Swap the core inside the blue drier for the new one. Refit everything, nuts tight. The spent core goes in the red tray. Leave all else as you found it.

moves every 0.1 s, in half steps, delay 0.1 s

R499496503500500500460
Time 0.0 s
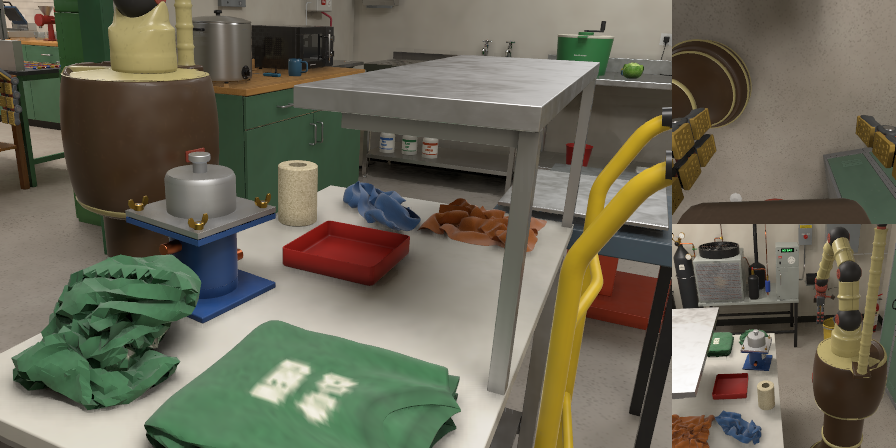C520 R336557526500600500442500419132e360407590

R514496496500516500460
R535496489500540500460
R561496478500568500500
R581496468500590500500
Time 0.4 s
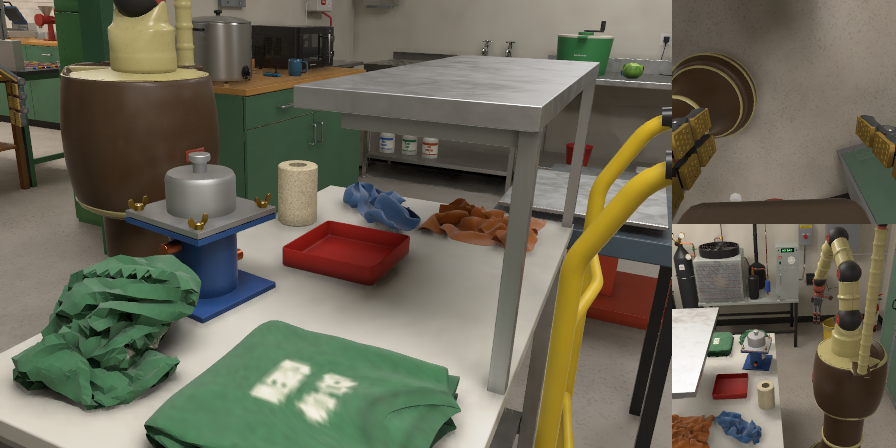C520 R341557525500600500427500432132e362407590

R591496465500602500460
R593496464500604500460
R591496465499606498460
R591494465499606498460
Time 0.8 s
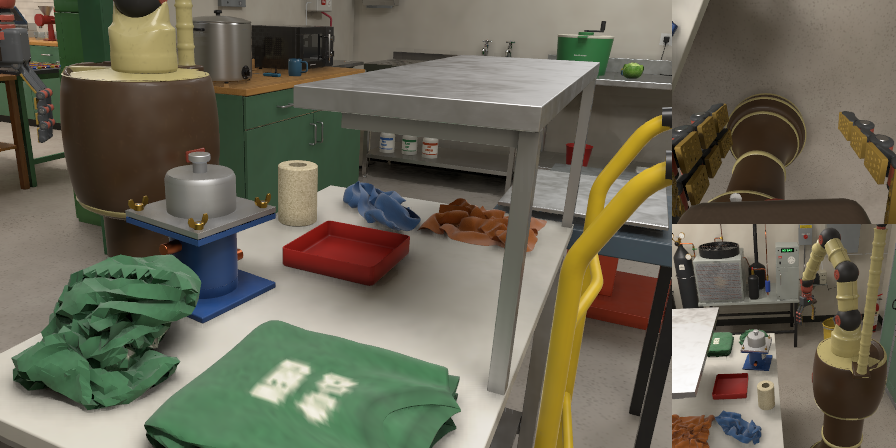C520 R360556517499600501400499498102e371408586

R594494466499606498460
R595494465497606499460
R593496464497608499460
R593494464499608498500
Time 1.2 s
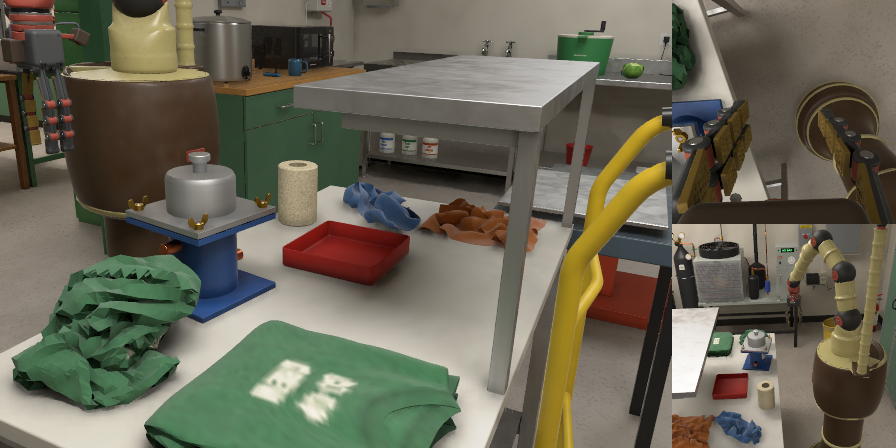C520 R380556509499600500427499569065e380410582

R593496464499606498500
R593494464499606498500
R592496467499606498500
R587494467497602499500
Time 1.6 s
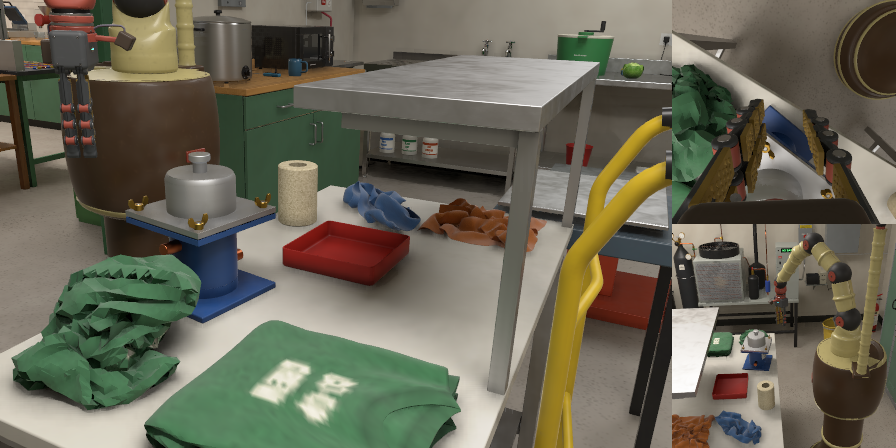C520 R399556501499600501496499600039e389413577

R580496471497592499500
R563494477497572499500
R540494486499550498500
R518496494499526498500
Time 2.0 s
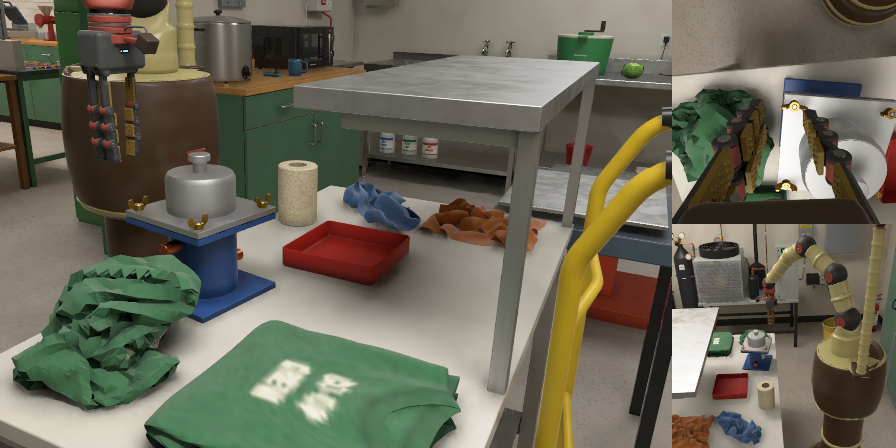C520 R415556495499600500553500585039e397417573

R504496500
hold
hold
hold
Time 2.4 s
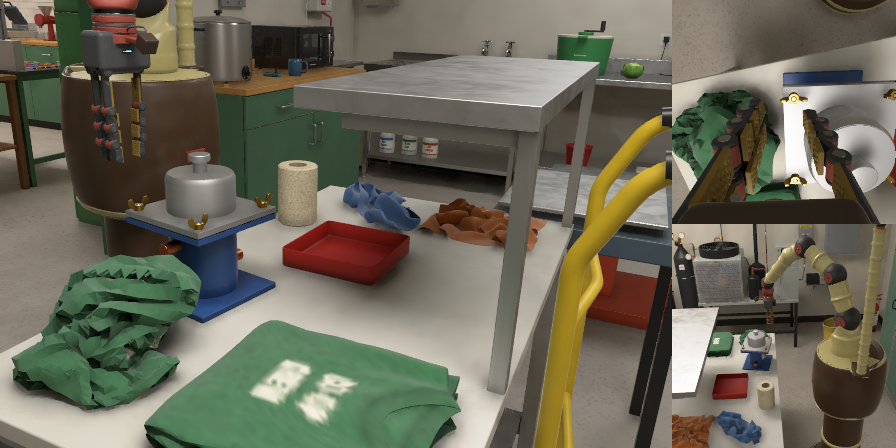C520 R416555494500600500559500581039e398418573

hold
R500494504
hold
hold
hold
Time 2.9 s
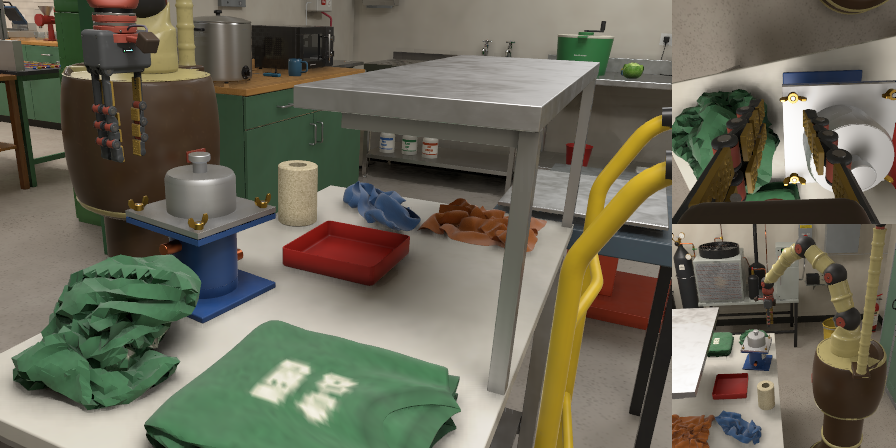C520 R416555495500600500559500581039e398417573

R490520499500488500500
R481546495500474500500
R473568493500464500500
R472572491500464500500
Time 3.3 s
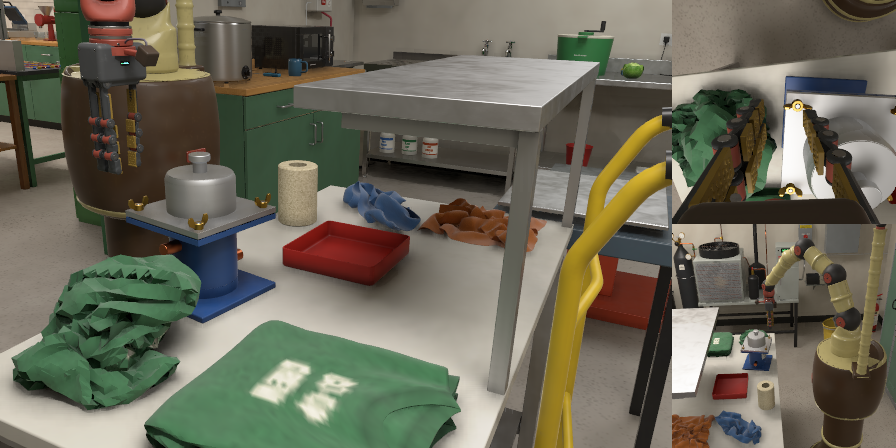C520 R415560494500600500551500586039e398420570

R482564497499474498500
R494546497
R508522479
R522504462498500501500
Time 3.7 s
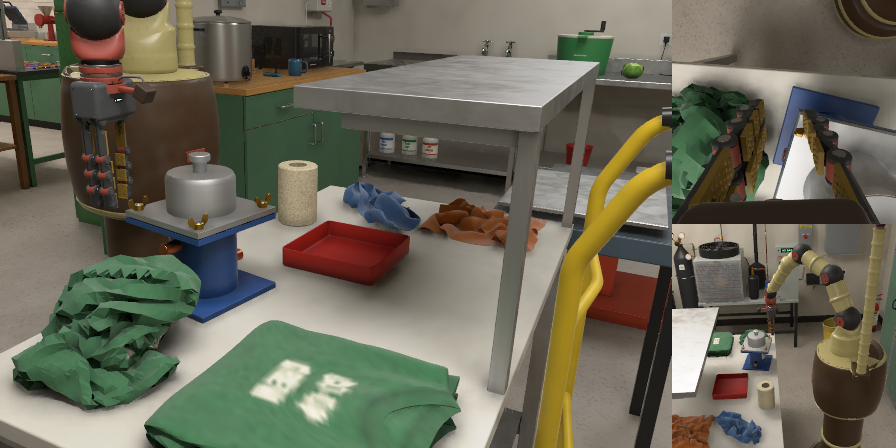C520 R411575491501600501535499594039e397428564

R533492474
R537486499
R538470524
R533462541
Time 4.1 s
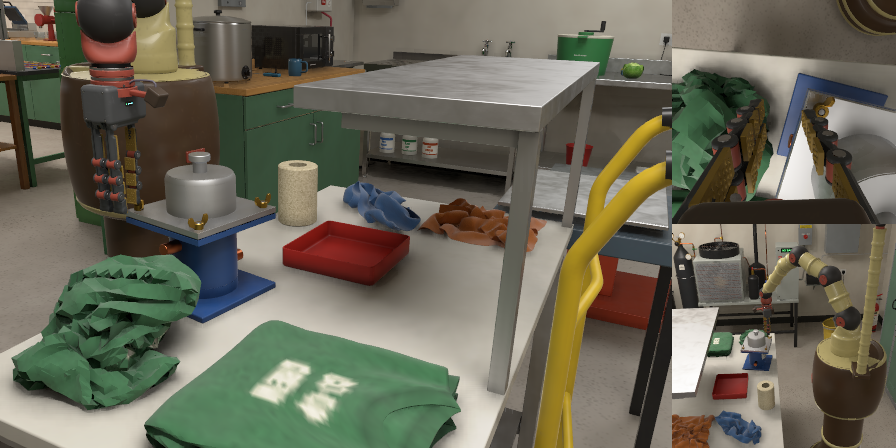C520 R417574488500600501534500594038e400431561

R520488542
R497524534
R466530525
R445510514
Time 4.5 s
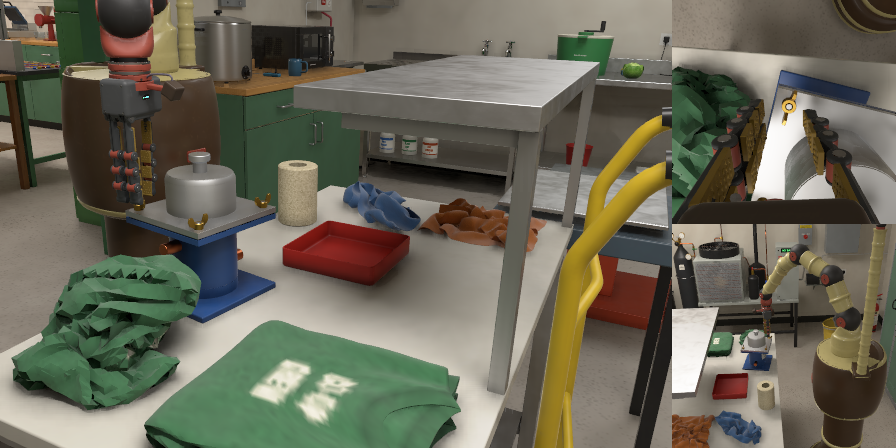C520 R420573495500600500535500594039e402428565

R449496495
R469494479
R498496457
R520494447
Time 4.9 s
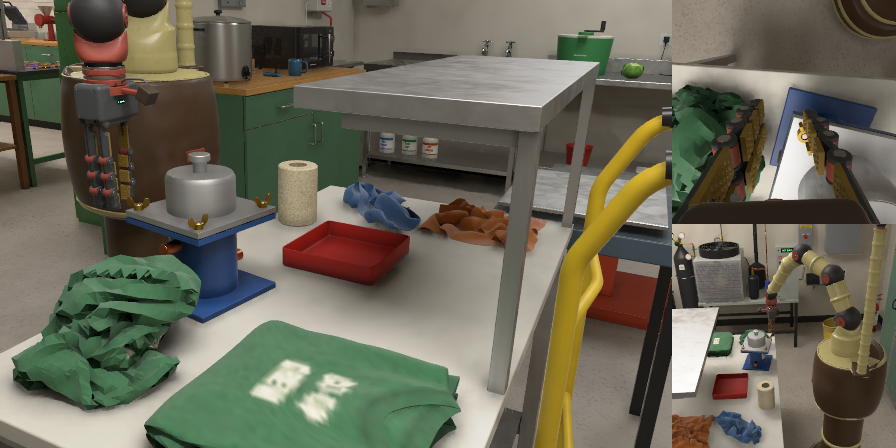C520 R411575493501600500535500594039e397428564

R533492465
R535486500
R538470529
R535462544
